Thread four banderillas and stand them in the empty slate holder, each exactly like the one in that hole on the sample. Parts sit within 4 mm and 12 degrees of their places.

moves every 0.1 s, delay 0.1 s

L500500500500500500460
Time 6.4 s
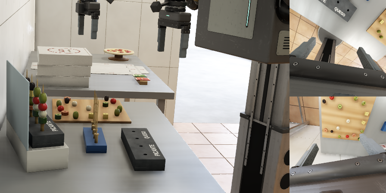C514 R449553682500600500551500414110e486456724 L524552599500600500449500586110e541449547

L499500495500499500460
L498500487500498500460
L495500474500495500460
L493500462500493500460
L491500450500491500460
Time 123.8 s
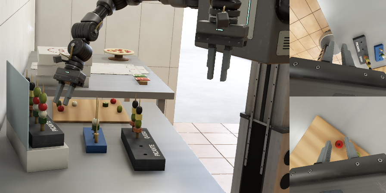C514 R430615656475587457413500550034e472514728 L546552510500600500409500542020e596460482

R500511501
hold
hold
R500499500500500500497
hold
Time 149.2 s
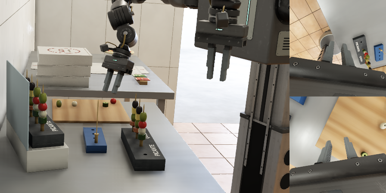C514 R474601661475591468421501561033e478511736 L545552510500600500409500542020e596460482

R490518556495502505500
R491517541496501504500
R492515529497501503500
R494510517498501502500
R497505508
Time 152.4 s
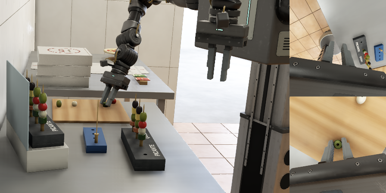C514 R470620684468587462423500564021e498513754 L546552510500600500409500542020e596460482

R500488500
R500478497
R501470491e511490508
R501468478
R502473464
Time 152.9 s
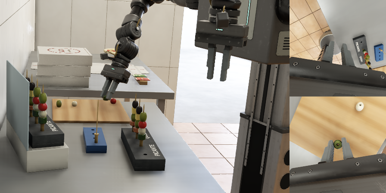C514 R470611682468587462423500564021e502510756 L546552510500600500409500542020e596460482

R501478451
R501480444
R502481441
R503481441
R503480442
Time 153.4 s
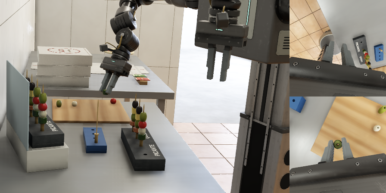C514 R471601658468587462423500564021e488513746 L545552510500600500409500542020e596459482

R502480442
R502480442500500500500
R503481442
R503481442e464472407
R503481442
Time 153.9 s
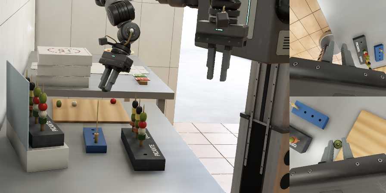C514 R472591630468586461423500564021e463510711 L545552510500600500409500542020e596459482

R503480443
R504480442
R503481442
R503484441
R503488443e508483442
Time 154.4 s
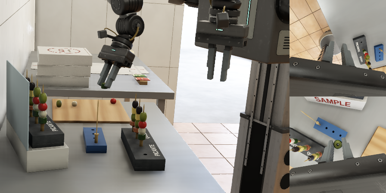C514 R473582602468586462423500564021e456497672 L546552510500600500409500542020e596459482

R503492447
R502495456
R502498467
R501499480
hold
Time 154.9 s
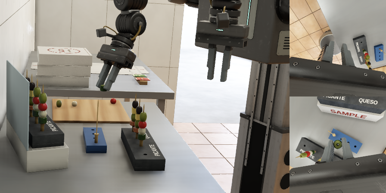C514 R474579581468587462423500564021e460492650 L546552510500600500409500542020e596459482

hold
R500500501
hold
R500500499
R498500493
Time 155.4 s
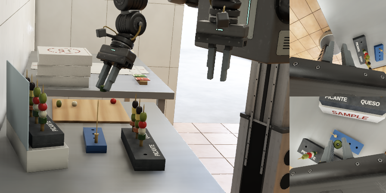C514 R474579580468586461423500564021e460493648 L546552510500600500409500542020e596459482

R496500486
R494501478
R494502474
R495505478
R497508486
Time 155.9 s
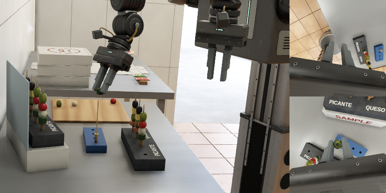C514 R472580571468587462423500564021e461494644 L546552510500600500409500542020e596459482

R498512495
R500515499
R500521501
R500527501
R500535500
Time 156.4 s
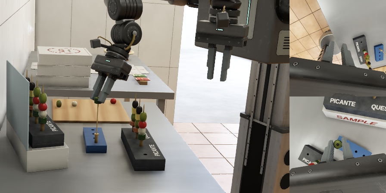C514 R471587569468587462423500564021e462499641 L546552510500600500409500542020e596459482

R500538500e500526498
R500539500e502527498
R500536501
R500530501
R500522500
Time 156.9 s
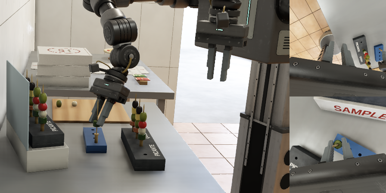C514 R471605569468587462423500564021e462512640 L546552510500600500409500542020e596459482

R500511500
R500504500
hold
hold
hold
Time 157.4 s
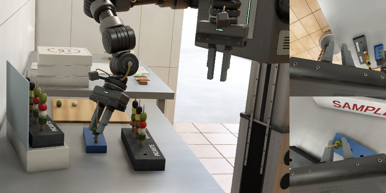C514 R471609569468586461423500564021e463517641 L546552510500600500409500542020e596459482

R500500500500500500512
hold
hold
hold
R503497503
R507493508
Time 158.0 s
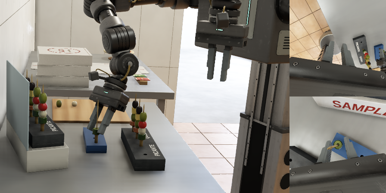C514 R471609569468586461423500564033e463517641 L546552510500600500409500542020e596459482

R511487517
R512482527
R505480536
R492482544
R479485553e484485559
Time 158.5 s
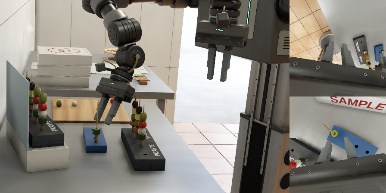C514 R475603578468586461423500564033e460513646 L546552510500600500409500542020e596459482

R469485561e487485576
R465484567e491485589
R464483568e500488595
R465484568e510490595
R466485567e519493592
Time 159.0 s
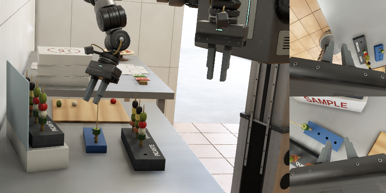C514 R461595606468586461423500564033e456506682 L545552510500600500409500542020e596459482

R466487568e526495589
R467490570e534498585
R472500572e540504577
R480511573e544510569
R488525572e543513559
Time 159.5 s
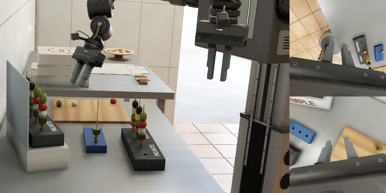C514 R446590639468586461423500564033e469504724 L546552510500600500409500542020e596459482

R494533568
R497537560
R496534551
R494526539
R493519528
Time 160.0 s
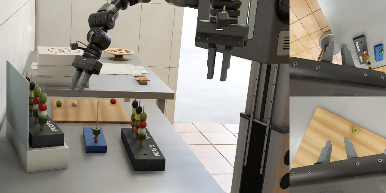C514 R442604670468587461423500564033e486510745 L546552510500600500409500542020e596460482

R494511517
hold
R499501502
hold
hold
R499505498
